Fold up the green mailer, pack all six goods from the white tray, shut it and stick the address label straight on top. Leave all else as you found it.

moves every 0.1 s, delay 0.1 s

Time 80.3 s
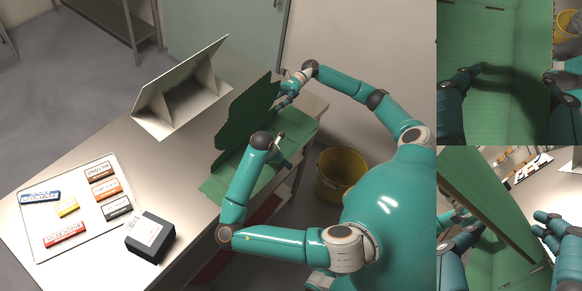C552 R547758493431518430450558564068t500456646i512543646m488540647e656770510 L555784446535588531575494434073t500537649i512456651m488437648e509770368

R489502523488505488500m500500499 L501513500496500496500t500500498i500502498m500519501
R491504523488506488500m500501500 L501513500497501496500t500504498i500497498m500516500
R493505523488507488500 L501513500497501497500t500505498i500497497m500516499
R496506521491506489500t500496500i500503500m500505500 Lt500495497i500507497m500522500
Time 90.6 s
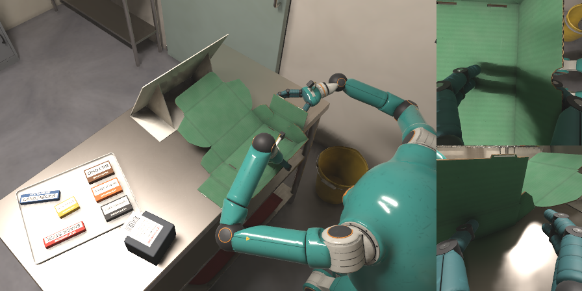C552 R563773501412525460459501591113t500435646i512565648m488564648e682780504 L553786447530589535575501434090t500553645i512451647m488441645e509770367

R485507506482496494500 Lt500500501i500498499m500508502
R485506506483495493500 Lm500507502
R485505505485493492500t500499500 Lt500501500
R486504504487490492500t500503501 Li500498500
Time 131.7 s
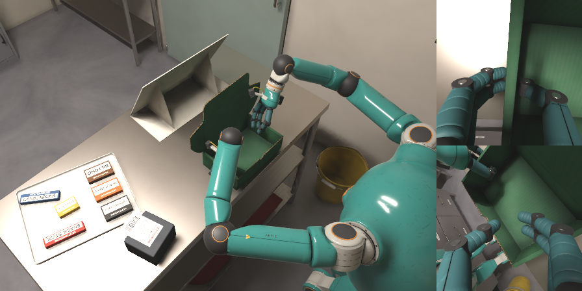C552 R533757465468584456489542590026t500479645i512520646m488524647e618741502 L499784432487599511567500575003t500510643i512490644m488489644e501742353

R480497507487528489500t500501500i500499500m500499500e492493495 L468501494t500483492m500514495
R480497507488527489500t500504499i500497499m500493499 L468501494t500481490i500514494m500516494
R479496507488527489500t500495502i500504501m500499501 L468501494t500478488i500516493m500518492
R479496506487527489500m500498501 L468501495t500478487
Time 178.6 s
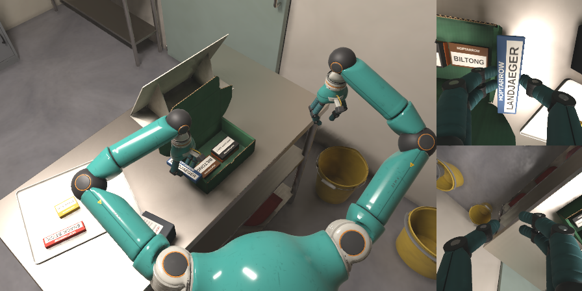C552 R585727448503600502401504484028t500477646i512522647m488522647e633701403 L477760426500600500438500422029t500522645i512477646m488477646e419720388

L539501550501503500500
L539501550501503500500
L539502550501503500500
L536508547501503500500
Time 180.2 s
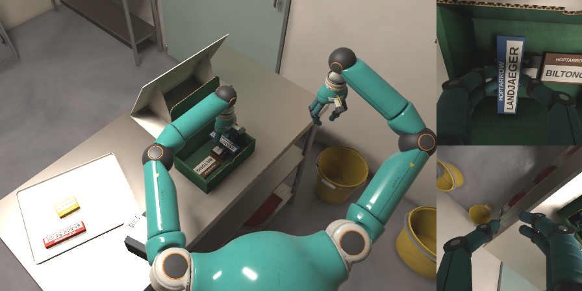C552 R585727448503600502401504484028t500477646i512522647m488522647e634701403 L506777462500600500432500427029t500523645i512477646m488477646e455728408

Lt500502500i500498500m500498500
Lt500503500i500497500m500497500
Lt500503500i500496500m500496500
hold
Lt500503500
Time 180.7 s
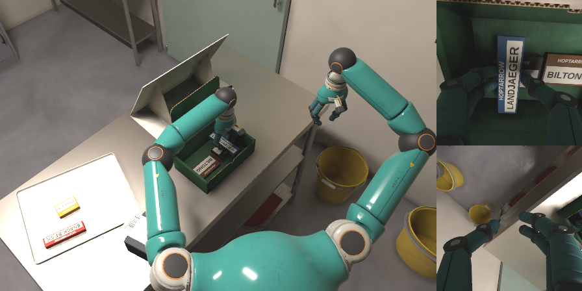C552 R585727448503600502401504484028t500477646i512522647m488522647e634701403 L506777462500600500432500427037t500527645i512473647m488473646e455728408

hold
Lt500502500
hold
Lt500501500
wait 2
L499475497
L497451492500499500500t500504500i500496500m500496500
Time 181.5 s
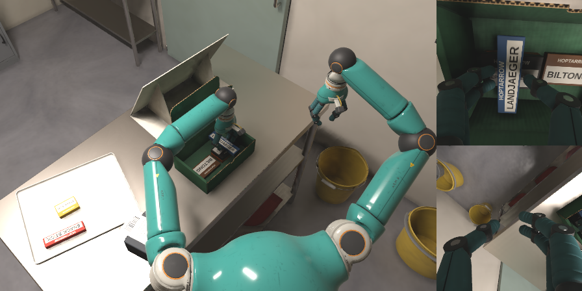C552 R585727448503600502401504484028t500477646i512522647m488522647e634701403 L506776462500600500432500427041t500530645i512471647m488471646e455727408

L488452480500494500500t500513500i500487500m500487500
L476468467500489500500t500514500i500486500m500486500e463482486
L467485459499485500500t500510500e451489481
L463497454499483500500
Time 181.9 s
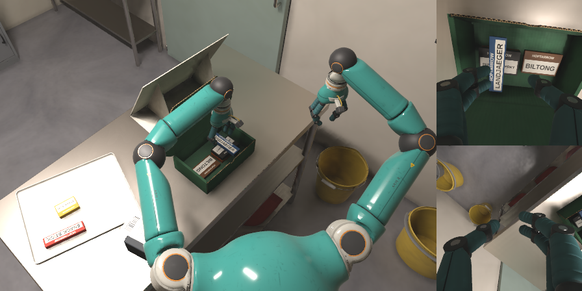C552 R585727448503600502401503484028t500477646i512522647m488522647e633702403 L499758451500600501441501420064t500541646i512460647m488460647e441718402

L462503453499482500500
L461503453499482499500
L461503452499482499500
L461503452498482500500
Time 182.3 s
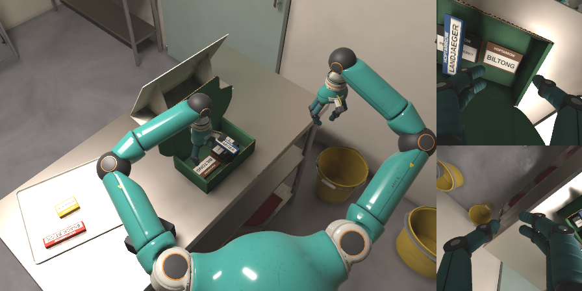C552 R585727448503600502401503484028t500477646i512522647m488522647e633702403 L482759431500600501464501407069t500544646i512457647m488457646e419719388

L459504455498481500500e459498456
L455504460499481500500e462496450
L450505468499483500500e465498446
L445506476499485500500
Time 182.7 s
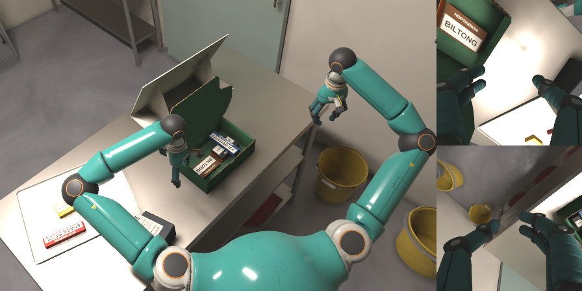C552 R585727448503600502401503484028t500477646i512522647m488522647e633702403 L463760413500600501490501400069t500544646i512457647m488457646e402718367

L442506485499486500500
L440507491499486500500
L439507494499486500500
L439507494500486501500
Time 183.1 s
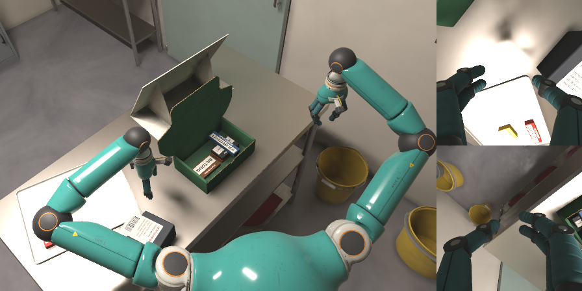C552 R585727448503600502401503484028t500477646i512522647m488522647e633702403 L438763407501600500512500401069t500544646i512457647m488457646e394719345

L439507494500487501500
L439507494500487501500
L440507494500487501500
L440507494500487501500
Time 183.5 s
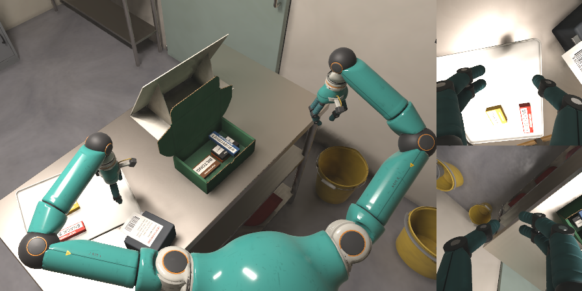C552 R585727448503600502401503484028t500477646i512522647m488522647e633702403 L412766404500600500532500405069t500544646i512457647m488457646e393719332

L440507494500486501500
L439507494500486501500
L439507494500487501500
L444506494500488501500
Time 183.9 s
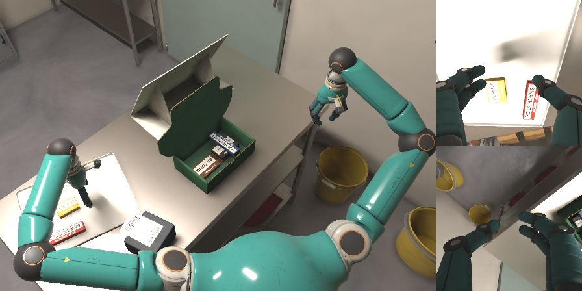C552 R585727448503600502401503484028t500477646i512522647m488522647e633702403 L385769401500600500551500414069t500544646i512457647m488457646e392719328

L466504497500492501500
L489501500
hold
L501500500
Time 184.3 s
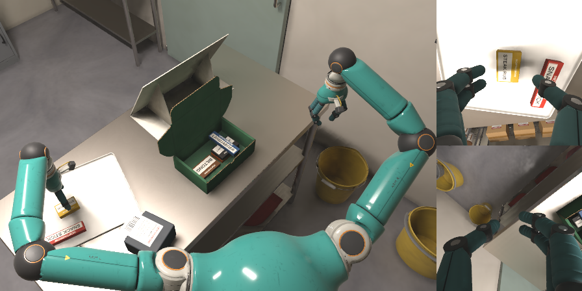C552 R585727448503600502401504484028t500477646i512522647m488522647e633702403 L373771400500600500559500419069t500544646i512457647m488457646e392719329

L500503500
L498519500
L496534499
L497535499
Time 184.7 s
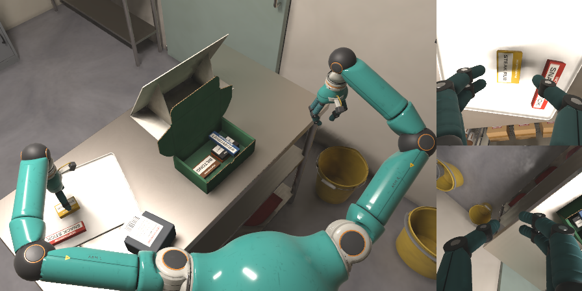C552 R585727448503600502401504484028t500477646i512522647m488522647e633702403 L373776400500600500558500419069t500544646i512457647m488457646e392720328

L498528500
L500515500
hold
L500500500
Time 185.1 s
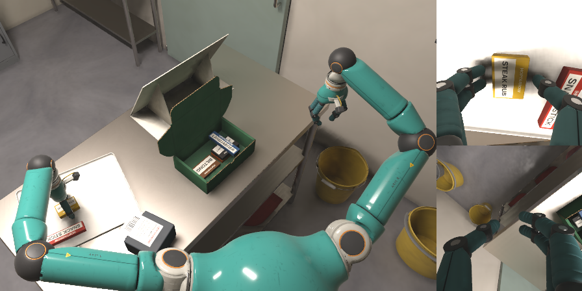C552 R585727448503600502401504484028t500477646i512522647m488522647e633702403 L372786400500600500558500419069t500544646i512457647m488457646e392720329

Lt500496500i500504500m500504500
Lt500495500i500505500m500505500
Lt500495500i500505500m500505500
Lt500495500i500505500m500505500
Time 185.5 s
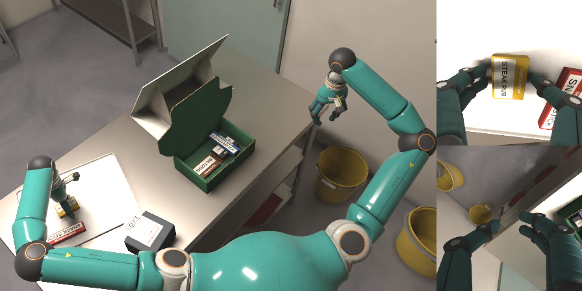C552 R585727448503600502401504484028t500477646i512522647m488522647e633702403 L372786400500600500559500419061t500540646i512461647m488461646e392720329

Lt500495500i500505500m500505500
Lt500495500i500505500m500505500
Lt500495500i500505500m500505500
Lt500495500i500505500m500505500
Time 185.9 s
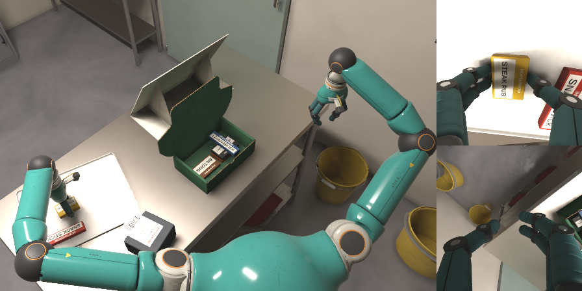C552 R585727448503600502401504484028t500477646i512522647m488522647e633702403 L372786400500600500559500419051t500534646i512466647m488466646e392720329

Lt500495500i500505500m500505500
Lt500499500i500501500m500501500
Lt500494498i500504499m500504499
Lt500488497i500508498m500508498
Lt500483495i500512497m500512497
hold
Lt500484496i500513498m500512498
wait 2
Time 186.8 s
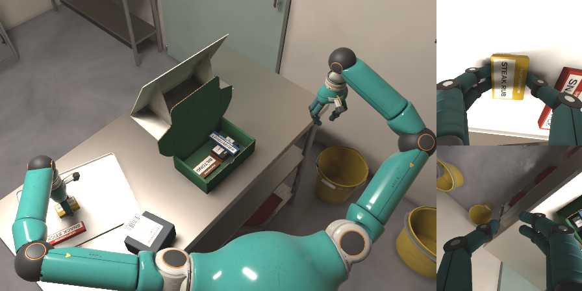C552 R585727448503600502401504484028t500477646i512522647m488522647e633702403 L372786400500600500558500419045t500531645i512469646m488469646e392720329

L507476501
L518455502500499500500
L536461504500498500500
L553479506500497500500
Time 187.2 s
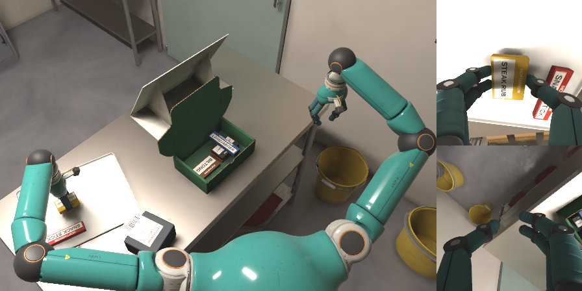C552 R585727448503600502401504484028t500477646i512522647m488522647e633702403 L377774401499600500559501420045t500531645i512469647m488469646e392719327

L561488508500496499500
L562491508500496499500
L563491508499496499500
L562491507500496499500
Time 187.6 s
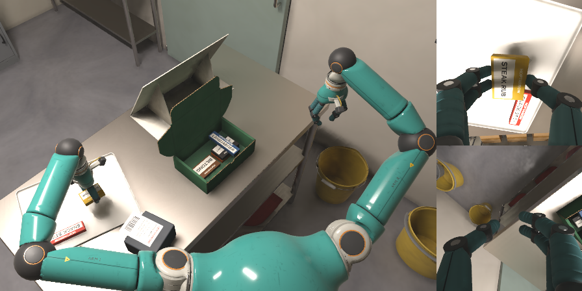C552 R585727448503600502401504484028t500477646i512522647m488522647e633702403 L403768404499600500564501423045t500531645i512469647m488469646e392719332

L563491507500496499500
L563491507500496499500e503504534
L563491508499496498500e506502540
L562491508499496499500
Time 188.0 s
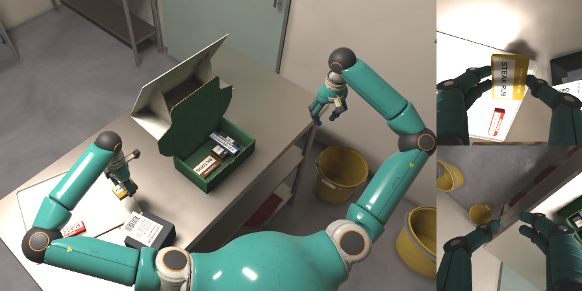C552 R585727448503600502401504484028t500477646i512522647m488522647e633701403 L430764407499600500568501427045t500531645i512469647m488469646e394721346

L562491508500496499500
L561492510500496499500
L559493518500497499500e527499554
L556495528500498499500e534499555
